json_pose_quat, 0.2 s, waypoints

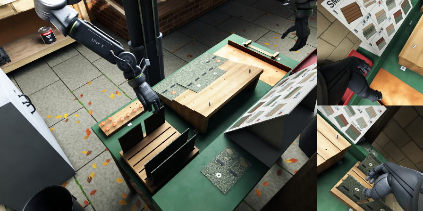R 456 -393 1006, 0 0 -100, 100 0 0, 19, tips 13 23 104, 20 55 105, 5 56 105, -8 34 55, -18 33 50. L 616 279 1037, -34 0 -94, -88 34 32, 60, tips 12 -3 105, 18 -75 105, 3 -76 105, -10 -76 102, -23 -76 91. Base. Camera 892 -677 1625, -53 38 -76, 65 75 -8
{"right": {"position": [0.456, -0.393, 1.006], "rotation": [0.001, 0.707, 0.707, 0.000], "gripper": 0.019, "thumb": [0.013, 0.023, 0.104], "index": [0.020, 0.055, 0.105], "middle": [0.005, 0.056, 0.105], "ring": [-0.008, 0.034, 0.055], "little": [-0.018, 0.033, 0.050]}, "left": {"position": [0.616, 0.279, 1.037], "rotation": [0.141, 0.565, -0.807, -0.101], "gripper": 0.060, "thumb": [0.012, -0.003, 0.105], "index": [0.018, -0.075, 0.105], "middle": [0.003, -0.076, 0.105], "ring": [-0.010, -0.076, 0.102], "little": [-0.023, -0.076, 0.091]}, "base": [0.000, 0.000, 0.000]}

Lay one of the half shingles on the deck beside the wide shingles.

{"right": {"position": [0.457, -0.392, 1.006], "index": [0.020, 0.056, 0.105], "middle": [0.005, 0.055, 0.105], "ring": [-0.009, 0.034, 0.055], "little": [-0.017, 0.032, 0.049]}, "left": {"thumb": [0.013, -0.004, 0.105], "little": [-0.023, -0.078, 0.091]}}
